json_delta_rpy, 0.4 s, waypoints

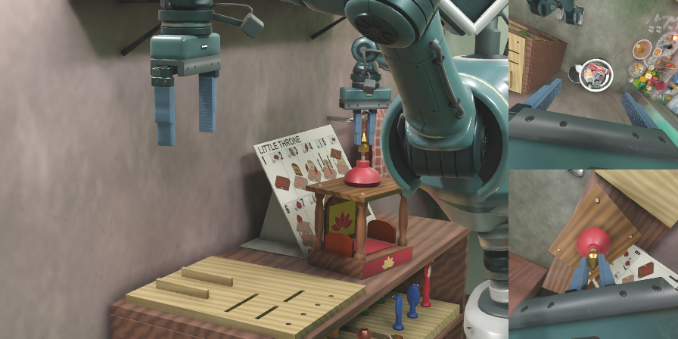R 353 -543 1079, 0 0 -100, 84 54 0, 19. L 357 381 1235, 0 0 -100, 0 100 0, 110. Base. Camera -118 1357 1403, 36 -91 -20, -93 -37 0

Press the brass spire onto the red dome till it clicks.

{"right": {"position": {"x": 0.6, "y": 1.1, "z": -6.3}, "rotation": {"roll": -0.1, "pitch": 0.0, "yaw": 0.0}, "grip": 0.00}, "left": {"position": {"x": 0.1, "y": 0.4, "z": -0.2}}, "base": {"forward": -0.1, "left": -0.2, "turn_left": 0.0}}
